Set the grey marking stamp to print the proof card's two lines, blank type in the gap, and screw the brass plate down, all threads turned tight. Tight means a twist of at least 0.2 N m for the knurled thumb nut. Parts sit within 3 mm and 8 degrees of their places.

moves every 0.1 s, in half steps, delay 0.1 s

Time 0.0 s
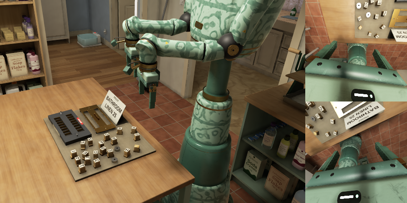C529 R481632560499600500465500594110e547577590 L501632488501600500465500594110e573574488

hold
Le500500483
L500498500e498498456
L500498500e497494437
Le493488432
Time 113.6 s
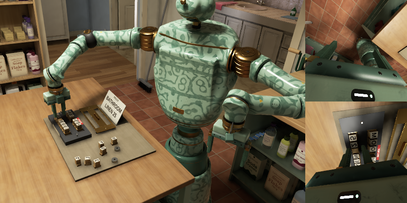C529 R397683534500600500569500572032e424606597 L571658436501600501417500556110e642607450

R575500466500410500500
R582500461500402500500
R583500461499398498500
R584500462499398498500e497502475
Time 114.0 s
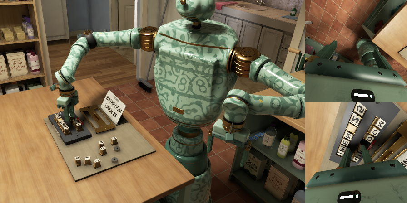C529 R414683526500600500505500600032e424607594 L571658436501600501417500556110e642607450

R584500462502398499500
R583498461500398500500
R583498461499398498500
R584498462499398498500
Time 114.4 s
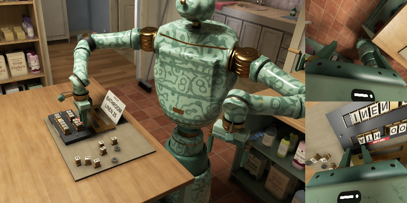C529 R432683517500600500434500575032e423609587 L571658436501600501417500556110e642607450

R582500463500398500500
R583500461500398500500
R583500461502398499500
R582498461500400500500
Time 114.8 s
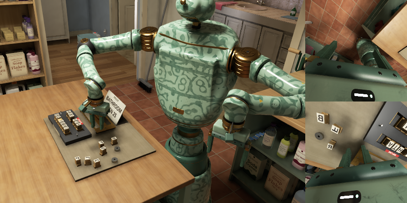C529 R449683509500600500400500509032e425612575 L571658436501600501417500556110e642607450

R579498465499406498500
R567502469499418498500
R549512478500438500500
R532520488500462500500
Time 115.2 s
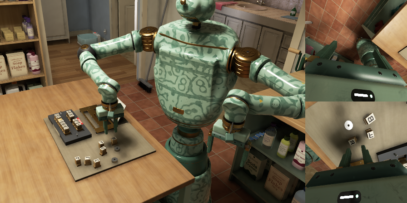C529 R464684502500600500413500451032e428616563 L571658436501600501417500556110e642607450

R515514494500482500500
hold
hold
hold
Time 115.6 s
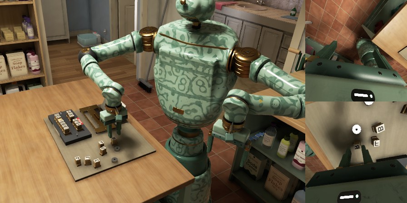C529 R465686501500600500417500444032e428617562 L571658436501600501417500556110e642607450

hold
hold
R499500503
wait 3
R499506498500502500500
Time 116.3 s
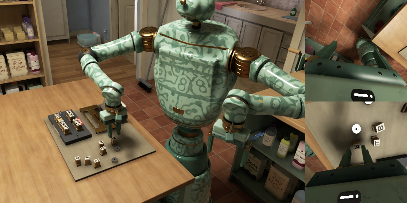C529 R465686502500600500417500444032e428617562 L571658436501600501417500556110e642608450

R499514496500504500500
R499528496
R500536500
R501530502
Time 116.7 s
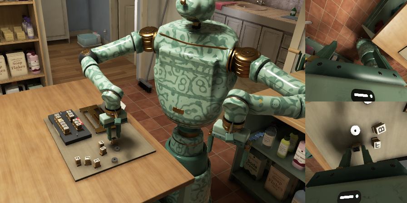C529 R465692501500600500416500445032e429620561 L571658436501600501417500556110e642608450

R500514500500500500477
R500504500
R503500501
hold
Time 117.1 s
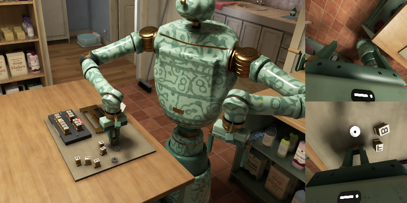C529 R465693501500600500416500445020e430622561 L571658436501600501417500556110e642607450

R501496502
R500484500
R500466500
R500454500
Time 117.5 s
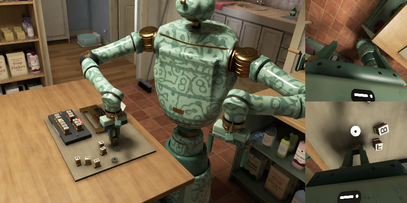C529 R465690501500600500416500445020e429620561 L571658436501600501417500556110e642608450

R498448501500502500500
R493452505500512500500
R485460512500526500500
R469474521500550500500
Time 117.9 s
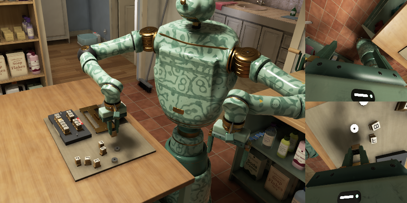C529 R464680502500600500411500454020e427614563 L571658436501600501417500556110e642608450

R455484528500574500500
R445494535500590500500
R440498539500598500500
R438500539500600500500
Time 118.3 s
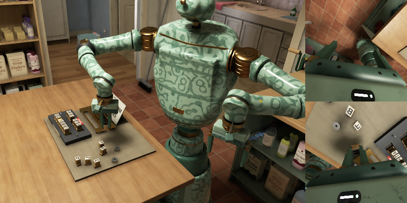C529 R452678509500600500401500515020e424610574 L571658436500600501417500556110e642608450

R439500541500600500500
R439500541502602499500
R438498539500602500500
R438498539501602502500
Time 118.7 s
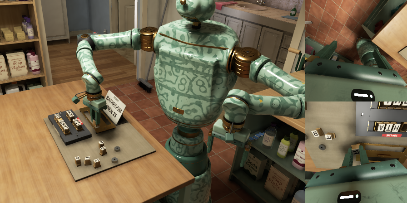C529 R439678517500600500438500579020e423607586 L571658436500600501417500556110e642608450

R440498539501600502500
R440500539500602500500
R440500539500602500500
R439500541501600502500e505486539
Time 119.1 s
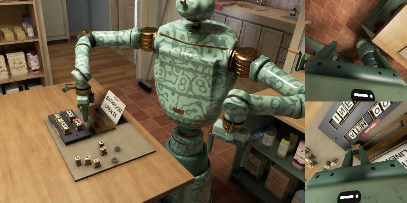C529 R426678526500600500509500600020e424605595 L571658436500600501417500556110e642608450

R440498539501600502500e505486535
R443498535501594502500e505490528
R450500532500582500500
R463510525500562500500
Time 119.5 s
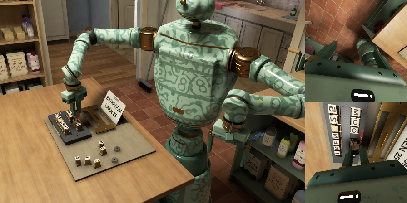C529 R414679533500600500571500571020e425603602 L571658436501600501417500556110e642608450

R478516515501538502500
R490512508501518502500
hold
hold
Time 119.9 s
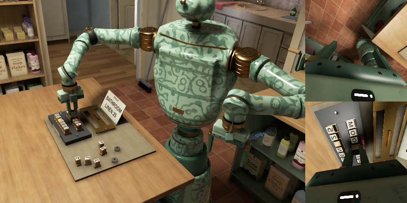C529 R411681536500600500582500557020e425603602 L571658436501600501417500556110e642608450

hold
R502500499
R501504497
R501516497
R502526499
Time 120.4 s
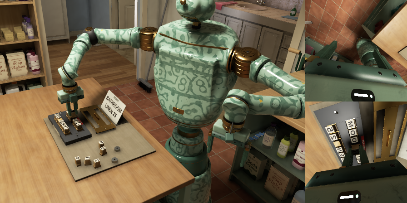C529 R411682535500600500582500557020e425604602 L571658436501600501417500556110e642607450

R503528501
R501528502
R500526500
R501524502
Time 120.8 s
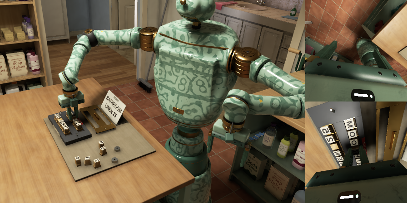C529 R411689535500600500582500557020e425606600 L571658436501600501417500556110e642608450

hold
R501504502
hold
hold
R500500500500500500512
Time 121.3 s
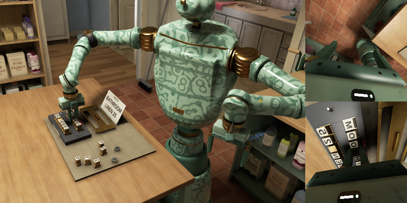C529 R411690535500600500582500557020e425606600 L571658436501600501417500556110e642607450

hold
hold
hold
R500494500
R500476500
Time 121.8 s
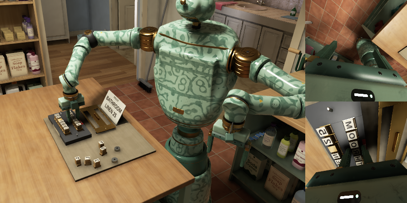C529 R411691535500600500582500557032e425606600 L571658436501600501417500556110e642608450

R502458499500498500497
R503462497500488500500
R505476490500474500500
R509490479500450500500
